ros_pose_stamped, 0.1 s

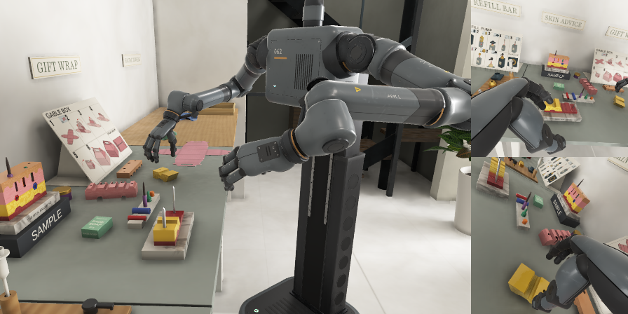R 424 -352 93, 0 1 -100, 97 26 0, 71, tips 17 4 124, 27 90 125, 6 92 125, -16 91 121. L 502 242 224, -28 -67 -69, -92 38 0, 61, tips 17 -8 124, 27 -86 125, 6 -85 125, -16 -86 121. Base. Camera 924 773 471, -57 -77 -30, -80 59 1
right_pose: {position: {x: 0.4242, y: -0.3516, z: 0.0926}, orientation: {x: -0.608, y: -0.794, z: -0.001, w: 0.003}}
right_gripper: {position: 0.0707}
right_thumb: {thumb_x: 0.0171, thumb_y: 0.0039, thumb_z: 0.1242}
right_index: {index_x: 0.0275, index_y: 0.0899, index_z: 0.1252}
right_middle: {middle_x: 0.0056, middle_y: 0.0924, middle_z: 0.1246}
right_ring: {ring_x: -0.0165, ring_y: 0.0905, ring_z: 0.1211}
left_pose: {position: {x: 0.5017, y: 0.2421, z: 0.2241}, orientation: {x: 0.510, y: -0.765, z: 0.218, w: 0.328}}
left_gripper: {position: 0.0614}
left_thumb: {thumb_x: 0.0171, thumb_y: -0.0075, thumb_z: 0.1236}
left_index: {index_x: 0.0271, index_y: -0.0856, index_z: 0.1249}
left_middle: {middle_x: 0.0056, middle_y: -0.0853, middle_z: 0.1249}
left_ring: {ring_x: -0.0160, ring_y: -0.0855, ring_z: 0.1209}
base: {forward: 0.0000, left: 0.0000, turn_left: 0.000}

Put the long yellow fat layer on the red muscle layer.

right_pose: {position: {x: 0.4245, y: -0.3517, z: 0.0643}, orientation: {x: -0.609, y: -0.793, z: -0.002, w: 0.001}}
right_gripper: {position: 0.0662}
right_thumb: {thumb_x: 0.0171, thumb_y: 0.0074, thumb_z: 0.1237}
right_index: {index_x: 0.0275, index_y: 0.0881, index_z: 0.1247}
right_middle: {middle_x: 0.0056, middle_y: 0.0896, middle_z: 0.1246}
right_ring: {ring_x: -0.0166, ring_y: 0.0880, ring_z: 0.1211}
left_pose: {position: {x: 0.5017, y: 0.2423, z: 0.2241}, orientation: {x: 0.510, y: -0.765, z: 0.218, w: 0.328}}
left_gripper: {position: 0.0613}
left_thumb: {thumb_x: 0.0171, thumb_y: -0.0073, thumb_z: 0.1236}
left_index: {index_x: 0.0271, index_y: -0.0857, index_z: 0.1249}
left_middle: {middle_x: 0.0056, middle_y: -0.0855, middle_z: 0.1250}
left_ring: {ring_x: -0.0161, ring_y: -0.0851, ring_z: 0.1209}
